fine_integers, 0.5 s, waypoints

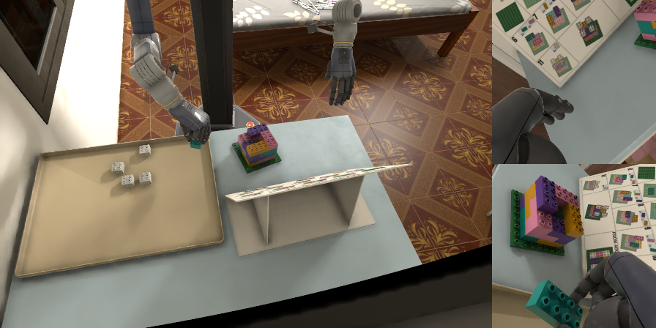R 505 -27 116, 20 -5 -98, 22 97 0, 14, tips 15 27 124, 15 67 125, 7 45 63, -10 43 56, -22 42 51. L 303 411 132, 0 0 -100, -100 0 0, 96, tips 15 12 123, 21 -106 124, 4 -106 125, -12 -107 122, -28 -104 102. Base. Camera 1063 81 836, -55 4 -84, 2 100 4
50473,-2724,11561,3276,29134,-389,1401,1491,2694,12420,1468,6674,12533,676,4516,6279,-996,4302,5589,-2191,4156,5098,30335,41097,13198,22219,-22186,-65,9600,1502,1222,12300,2108,-10596,12412,381,-10633,12534,-1247,-10688,12155,-2814,-10437,10222,0,0,0

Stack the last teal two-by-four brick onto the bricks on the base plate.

48312,10925,13026,-4224,29073,498,48,1870,5999,11085,2081,3471,11191,676,4449,6245,-1007,4328,5571,-2141,4179,5170,30325,41089,13203,22223,-22193,-73,9600,1502,1200,12308,2112,-10567,12423,384,-10616,12537,-1256,-10690,12154,-2815,-10437,10222,0,9,6
